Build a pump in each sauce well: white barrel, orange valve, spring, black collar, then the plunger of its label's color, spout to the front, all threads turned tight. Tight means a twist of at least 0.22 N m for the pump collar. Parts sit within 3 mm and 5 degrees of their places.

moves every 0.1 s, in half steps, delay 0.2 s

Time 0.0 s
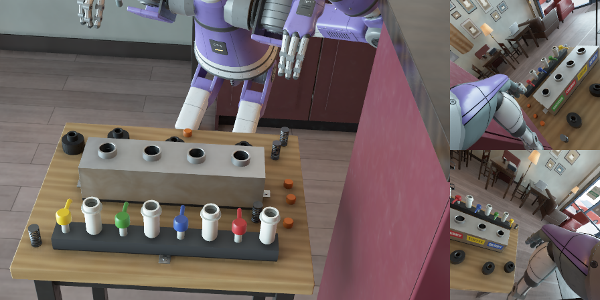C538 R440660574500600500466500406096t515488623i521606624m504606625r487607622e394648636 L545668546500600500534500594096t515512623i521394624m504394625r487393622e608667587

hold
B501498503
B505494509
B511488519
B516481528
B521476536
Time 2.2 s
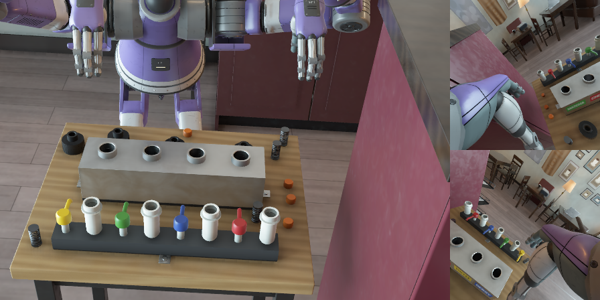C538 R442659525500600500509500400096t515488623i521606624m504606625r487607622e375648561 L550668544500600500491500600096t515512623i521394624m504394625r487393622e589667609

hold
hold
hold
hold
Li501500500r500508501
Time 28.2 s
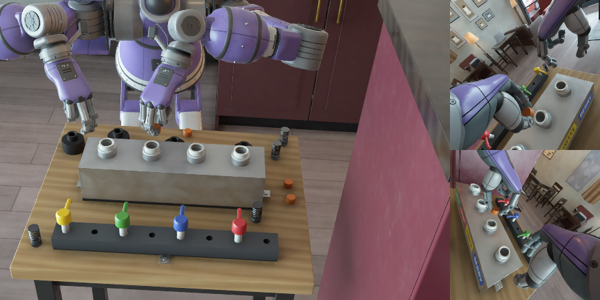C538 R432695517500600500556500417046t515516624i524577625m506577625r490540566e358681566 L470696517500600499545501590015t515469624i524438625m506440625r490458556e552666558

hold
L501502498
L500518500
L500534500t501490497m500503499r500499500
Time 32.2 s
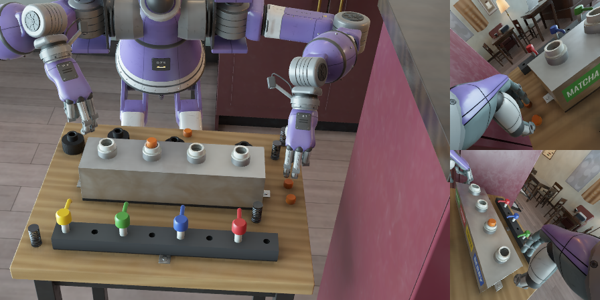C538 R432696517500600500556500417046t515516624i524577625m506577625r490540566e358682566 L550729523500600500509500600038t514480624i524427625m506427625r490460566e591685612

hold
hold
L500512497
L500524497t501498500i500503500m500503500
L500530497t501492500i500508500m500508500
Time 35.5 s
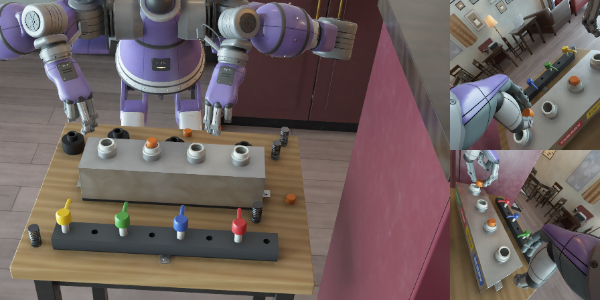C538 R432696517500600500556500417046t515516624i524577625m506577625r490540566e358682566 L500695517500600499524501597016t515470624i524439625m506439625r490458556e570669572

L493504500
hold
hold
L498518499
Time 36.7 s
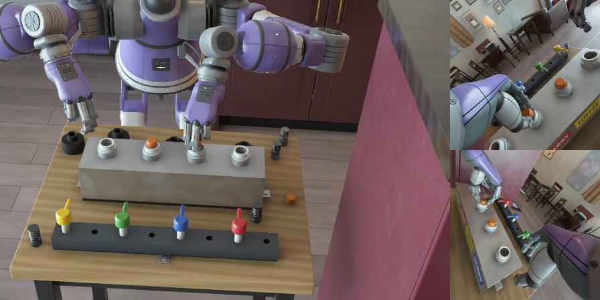C538 R432696517500600500556500417046t515516624i524577625m506577625r490540566e358682566 L494706516500600499524501597015t514469624i524439625m506438625r490457556e569675569

hold
R517492515500492500500t500504500i499496500m500496500 Lt501495499i500502500m500503499
R537486534500484500500t501505500i499498500m500498500 L500504500t500499500i500499500m500500501
R560486554500472500500t500502500i500499500 Lt500501500m500499500
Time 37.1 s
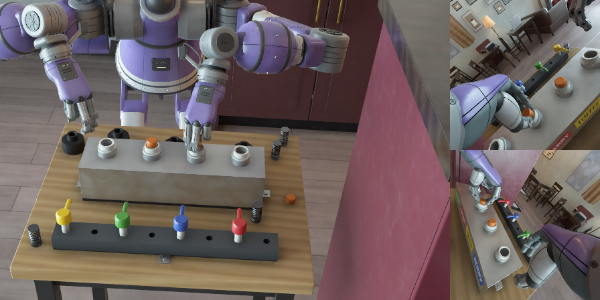C538 R432696518500600500556500417046t515517624i524577625m506577625r490540566e358682565 L494706516500600499524501597015t514470624i524440625m506439625r490457556e569675569

R575494567500464500500t500502500i500499500m500499500 Lt500501500i500498500m500498500
R583500576500456500500t501508499i500496500m500496499r500500498 Lt500502500i500498500m500497500
R583504576500452500500t500501500i500499500m500499500r500499500 L500500500t500503500i500497500m500496501e503492502
R585510577501448498500t500506499i500497499m500497499r500500499e543498462 L503478500t500508500i500491500m500489501r500502504
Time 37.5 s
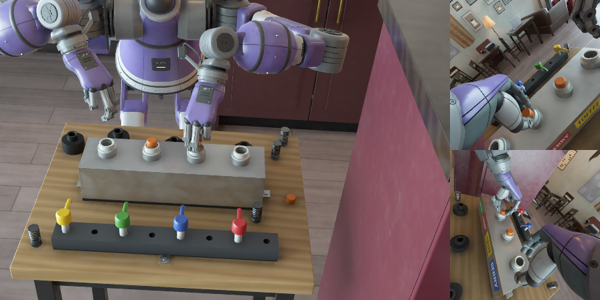C538 R445693530500600500573500432039t515520624i524574625m506575625r490540566e364681559 L494706516500600499524501597019t514472625i524438625m506438625r490457556e569675569

R584516579501446498500t499496501i500501500m500501501r500500501 L511456498500498500500t501507500i500490500m500486501r500501505
R581522576501446498500m500500501 L544452495500494500500m500492500r500501505
R580532573502444501500t500496501m500501501 L581468490500490500500i500497500m500498500r500501506
R580542571500444500500 L605484488500488500500
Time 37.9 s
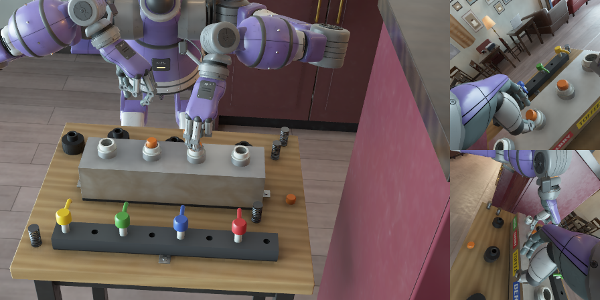C538 R463696546500600500593500463034t515523624i524572625m506573625r490540565e375681551 L496701516500600499523501597036t515479625i524429625m506426626r490458560e570671571

R575552567501446498500 L609500486500488500500m500502500r500501504
R564566559501448498500 L607512486500486500500
R555580550500452500500 L605522488500484500500
R543592539500456500500 L605532488500484500500e536514556
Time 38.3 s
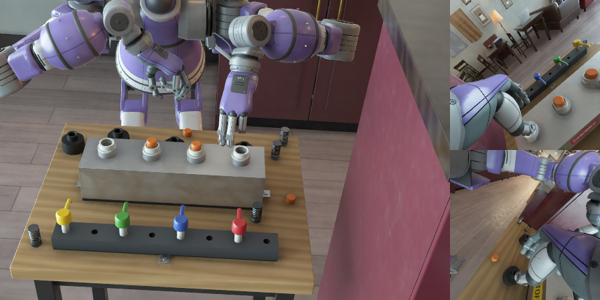C538 R479705561500600500600500503037t515521625i524573625m506573625r490540566e390689543 L517698513500600499515501599038t515480625i524427625m506427626r490460565e579674583

R532598528501460498500 L600544489501484498500
R515584516501472498500 L590560489501484498500
R507566508500482500500 L576578491500484500500
R502536501 L558592492500486500500
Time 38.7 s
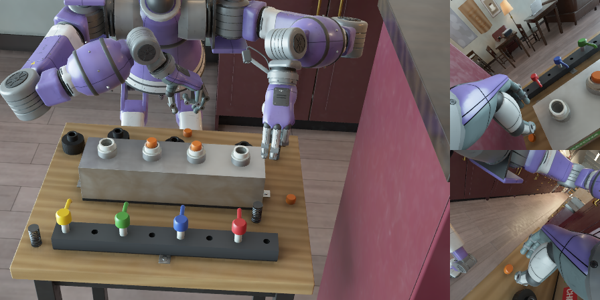C538 R487725569500600500594500534037t515521625i524573625m506573625r490540566e397702543 L539706511500600500503500600038t515480625i524427625m506427626r490460566e586678594

R500512500500496500500 L540596497500488500500
L521582498500492500500
L508562499498496499500
L501532498
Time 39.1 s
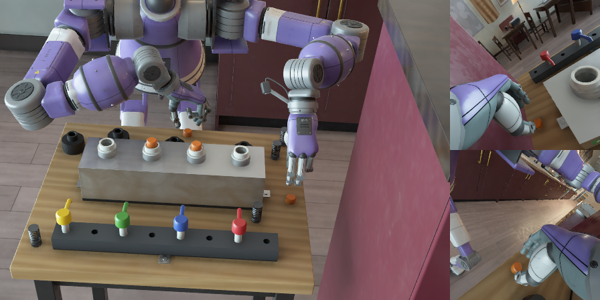C538 R487731569500600500592500539037t515521625i524573625m506573625r490540566e397705543 L550725510500600500494500600038t515480625i524427625m506427626r490460566e588685599

L500512500
hold
hold
R503512500 L500512500500498500500
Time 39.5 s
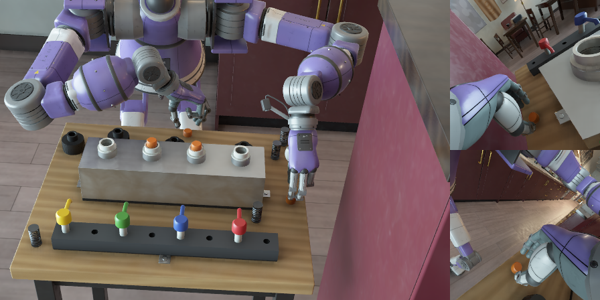C538 R487731569500600500592500539037t515521625i524573625m506573625r490540566e397705543 L551731510500600500493500600038t515480625i524427625m506427626r490460566e588686599

R504526498t500504500i500498500m500497500e495508504 L500524497t500497500i500503500m500504500
R503530500t500509500i500493500m500491500 L500530497t500491500i500509500m500509500
R500526500t500513500i500489500m500488500 L501526498t500488500i500512500m500513500
R500520500i500489500m500489500 L500522500t500493500i500506500m500502499
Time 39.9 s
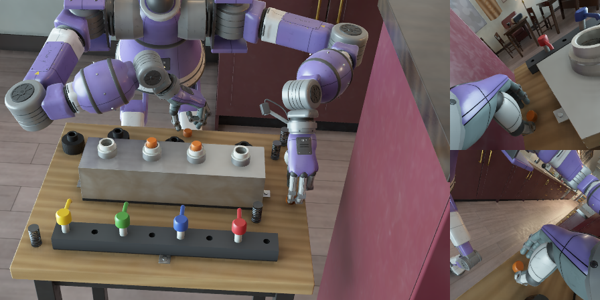C538 R488735569500600500592500539031t515524625i524570625m506570626r490540566e397707544 L551735509500600500492500600031t515477625i524430626m506431626r490460566e588687599

R500514500t500504500i500496500m500494500 L500514500t500494498i500503499m500503498r500500499
Rt500502499i500500499m500499499 Lt501491498i499504499m500505498r500500497
Rt501507497i499499499m500498498r500500499 Lt501491498
Rt501512496i499496499m500497498r500500497 Lt501494498i499504499m500505499r500500497
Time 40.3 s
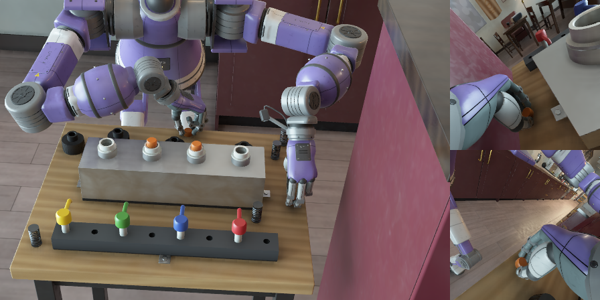C538 R488738569500600500592500539017t515530625i524564625m506561626r490540566e396709545 L551738509500600500492500600017t515469624i524437625m506437625r490460565e588688599

Rt501512496i499494498m500496498 Lt501493498r500500497
Rt501510497i499493498r500500497
R500496500500502500500r500500497 L500498500t500492498r500500497
R500474497500504500500 L499478502r500499497
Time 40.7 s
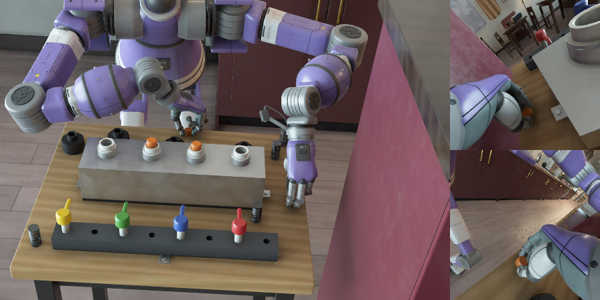C538 R488738569500600500592500539015t515533624i524564625m507561625r490540563e396709545 L551738509500600500492500600016t515469624i523438625m506438625r490460561e588688599

R498448496500508500500r500500497 L499454502500502500500
R495422494500516500500 L497428500r500499498e500474497
R488406486500524500500r500501497 L493412500500504500500t500491498r500499498e499470494
R477402473500528500500 L486404502500504500500i500504499e495470486
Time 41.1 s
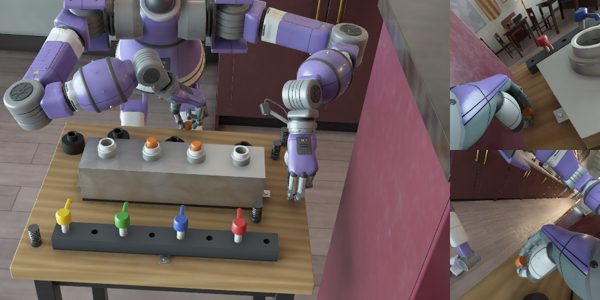C538 R487728568500600500594500533015t515533624i524564625m507561625r490540559e396703543 L550729510500600500493500600016t515469624i523438625m506438625r490459558e588685599

R467406464500532500500 L478404503500506500500m500505498r500499499
R458412449500536500500r500501498 L466404505500506500500
R451428442500536500500 L456412510500504500500t500490497
R442440433500538500500 L441424514500504500500i499504499
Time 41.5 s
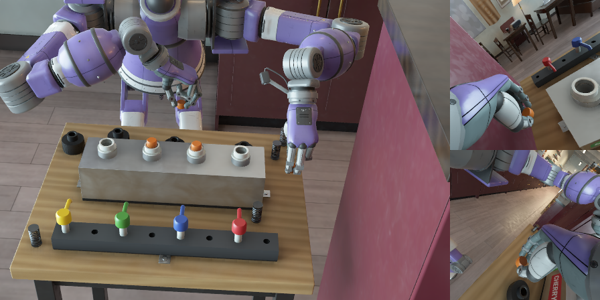C538 R481708561500600500599500510015t515533624i524564625m507561625r490541557e390690543 L546709510500600499497501600016t515469624i524438625m507438625r490457556e586679595

R435452426500538500500 L427440516500506500500m499506498
R432464420500538500500 L414460516500506500500e473470458
R431476418500538500500 L411480517500504500500e472476457
R431484418500536500500 L429498515e476486465
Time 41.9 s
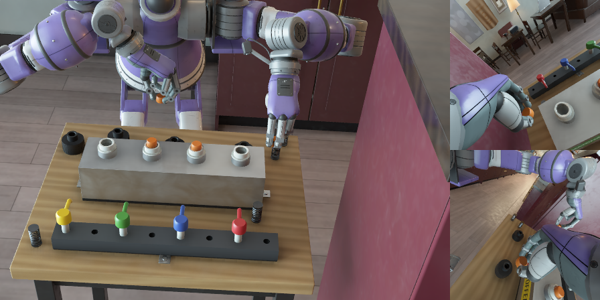C538 R468697545501600500598499482015t515533624i524564625m507561625r490542556e378685548 L531696513500600499500501600016t515468624i524438625m506438625r490457556e582674588

R431490418500534500500 L453510510502502501500e485492479
R430496417499532502500 L474510506e493496490
R432502420499528502500 Le498502496
R446508436499520502500
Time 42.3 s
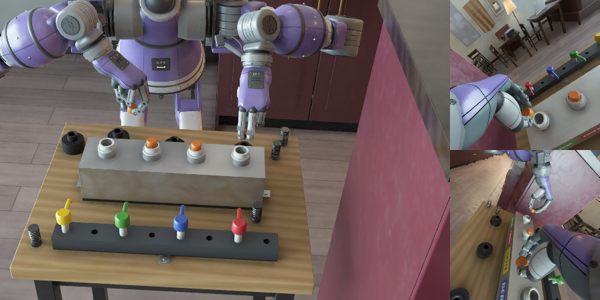C538 R453695528501600500591499458015t515533624i524564625m507561625r490542556e369684555 L520696516500600500501500600015t515468624i524438625m506438625r490457556e579672583

R461510455500512500500
R482508477500506500500
R493504492
R500500500497500500500
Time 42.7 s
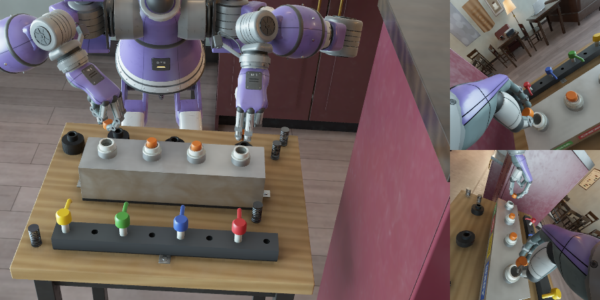C538 R444697517501600501586500449015t515533624i524564625m507561625r490542556e366685558 L520697516500600500502500600015t515468624i524438625m506438625r490457556e579672582

hold
R500502500 L500502500
R498518499 L498518499
R496534499 L498534499
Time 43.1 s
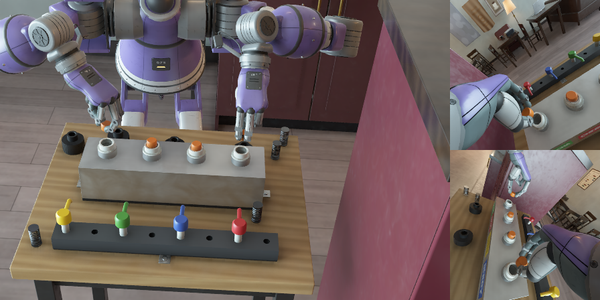C538 R444697517501600499586499449015t515533624i524564625m507561625r490542556e365686558 L520697516500600500502500600015t515468624i524438625m506438625r490457556e579672582

R496538499e489510512 L498540499
R497534500 L501534498
R500526500 L500526500
R500520500 L500520500
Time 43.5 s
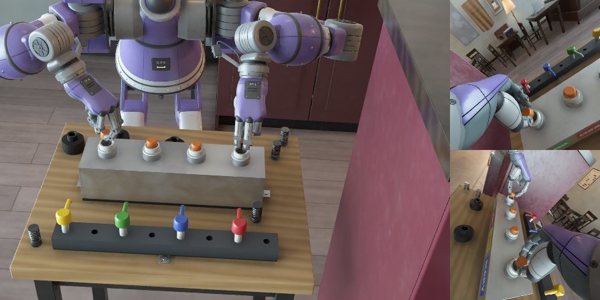C538 R443704517501600499586499449015t515533624i524564625m507561625r490542556e363688560 L519704515500600500502500600015t515468624i524438625m506438625r490457556e580675583

hold
R500504500
L500502500
hold
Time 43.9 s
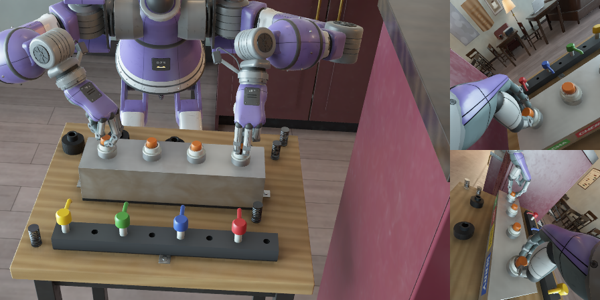C538 R444706517501600499586499449015t515533624i524564625m507561625r490542556e363689561 L519706515500600500502501600015t515469624i524438625m506438625r490457556e580676583

Rt501507498i499495499m500497499r500501500 Lt500493498i499503499m500505498
Rt500502500i500498500m500499500 Lt500498500i500501500m500502500
R500504500t500499500i500501500m500501500r500499500 L500504500t500501500i500499500m500499500
Rt500499500i500502500r500499500 Lt500501500i500498500m500498500
Rt500499500i500503500m500502500 Lt500501500i500498500m500497500
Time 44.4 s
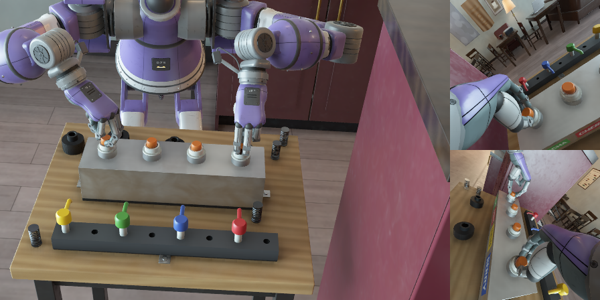C538 R444706517501600499586499449016t515531624i524564625m507561625r490543556e363689561 L519706515500600499502501600017t515470624i524438625m506438625r490457556e580676583

Rt500498500i500503500m500503500 Lt500502500i500497500m500497501
R498498499t500494500i500506500m500509501r500500502 L500498500t500506500i500494500m500492501r500501501
R496480495500502500500t500491500i500507500m500513501r500499505 L503480502500502500500t500508500i500492500m500488501r500501505
R491460486500506500500i500504500m500512501r500499506 L511460513500508500500m500487500r500503506
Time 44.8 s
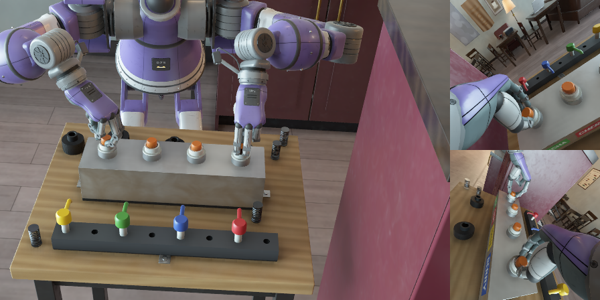C538 R444707517501600499586499449021t515530624i524567625m506563624r490542556e363689561 L519706515500600499502501600021t515472624i524435625m506437624r490457556e580676583

R470462456500516500500m500504500r500499506 L533462544500526500500i500496500m500496500r500502506
R451480425500528500500t500498500r500499505 L553482573500542500500r500501505
R440496409500538500500m500498500 L567502588500556500500
R438504405500544500500r500500502 L567514591500564500500m500502500r500500502
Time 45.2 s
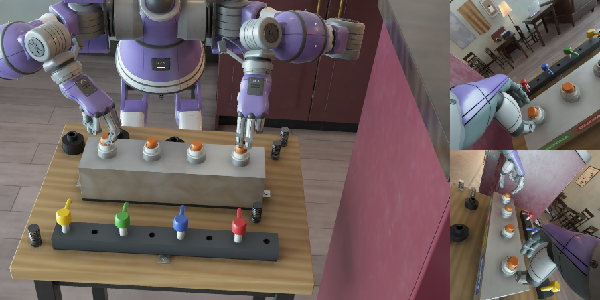C538 R439700510501600500581499442037t515521624i524573625m507575625r490540563e364687559 L524700521500600499514501599037t515479624i524427625m506425625r490460563e585676594

R437512407499546502500 L562530588500566500500r500500501
R435520406499548502500e509494491 L560546584503568500500
R440532412499548502500 L550566567503562500500
R444544414499548502500 L539582551502556501500
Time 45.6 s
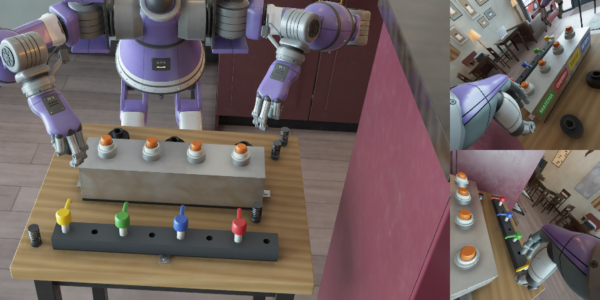C538 R426702491501600500559500420037t515521624i524573625m507573625r490540565e366686558 L537705540500600499556501583037t515479624i524427625m506427625r490460565e592681620

R451564425499544502500 L523578529502542501500
R460578439499538502500 L509562514500526500500
R476576462498526499500 L504534505501512498500
R489562485497518500500
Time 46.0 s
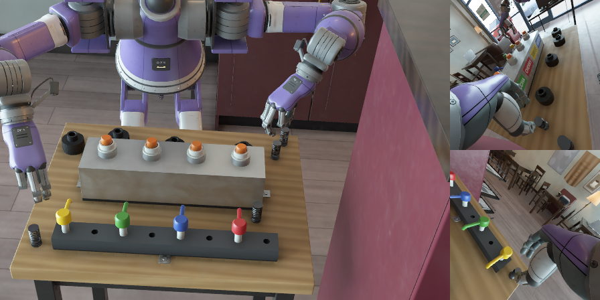C538 R415712474500600500530500405037t515521624i524573625m507573625r490540566e369689555 L544720550500600500582501558037t515479624i524427625m506427625r490460566e592682629

R498534496 L500502500500500500500
hold
R500502500500500500500
hold
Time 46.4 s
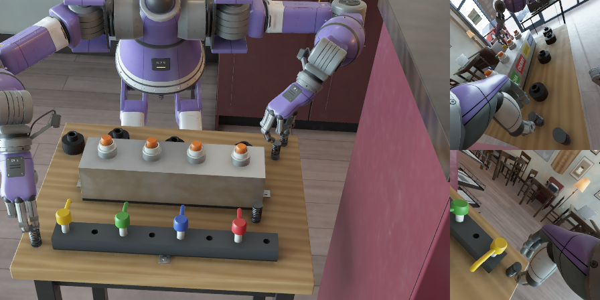C538 R413723470500600500519500402037t515521624i524573625m507573625r490540566e369693556 L544723550500600500584500555037t515479624i524427625m506427625r490460566e592682629

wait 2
R500512497 L500512497
R500526497t500502500i500498500m500497500 L500526497t500497500i500503500m501503500
R500534497t500508500i500492500m500491500 L500532497t500492500i500508500m501508500
R500530500t500511500i500489500m500488500e496506505 L500528500t500488500i500512500m500512500
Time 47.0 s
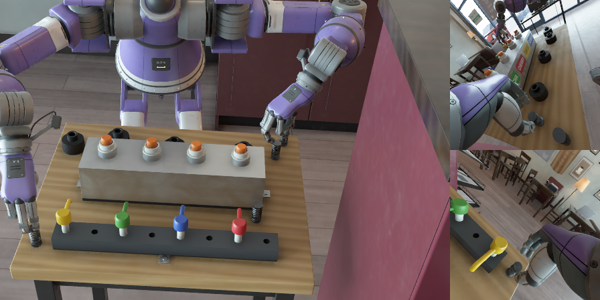C538 R413724470500600500519500402037t515521624i524573625m507573625r490540566e369694556 L544725550500600500583500555037t515479624i524427625m506427625r490460566e592682629

R500522500t500511500i500488500m500488500 L500520500t500489500i500512500m500512500
R499512502t500509500i500495500m500494500 L500512500t500499500i500501500m500501500
R500506500t500498500i500497500m500500499 L500506500t501493497i499502498m500502498r500500499
R500504500t501506498i499497499m499496498 Lt502484494i498506497m499505496r500500497
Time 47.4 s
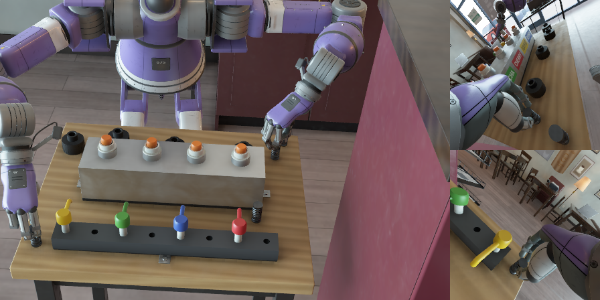C538 R413730470500600500519500402016t515530625i524562626m507562626r490540566e368695556 L544730550500600500583500555016t515470625i524438626m506439626r490460566e592683629

Rt502514494i498493497m499492496r500500497 L500502500t502480493i498509497m499509496
Rt502522492i498491496m499489496 Lt502483494i499510497r500500497
Rt502520493r500500497 Lm500509497r500500497
R500496500i498490497r500500497 L500496500
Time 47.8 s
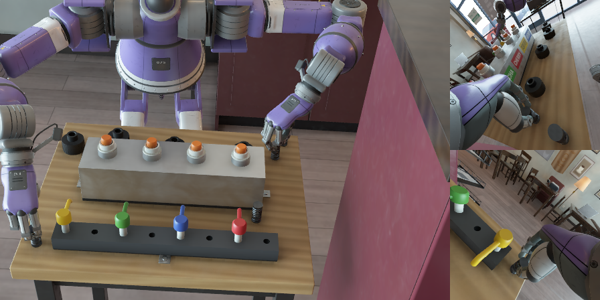C538 R413730470500600500519500402014t515531624i524561625m506561625r490540564e368695556 L544730550500600500583500555014t515467623i523437625m506438624r490460563e592683629

R500474500 L500474500t501483494r500500497
R500448503r500500497 L497448498r500499497
R506420509500496500500 L490420493
R513402517r500501497 L482402487500498500500
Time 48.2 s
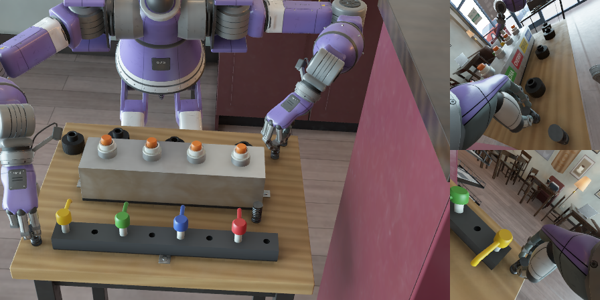C538 R413727470500600500519500402014t515532624i523560625m506560625r490540561e368694556 L544727550500600500583500555014t515467623i524438625m506439625r490460559e592682629

R522400528500494500500 L468398479i498509497r500499498
R529408541498494499500e496458499 L454406471499498502500e496488428
R537418554498494499500t501519493r500501498 L439418461e488482415
R545428567500494500500 L428430453499498502500r500498499e480474406
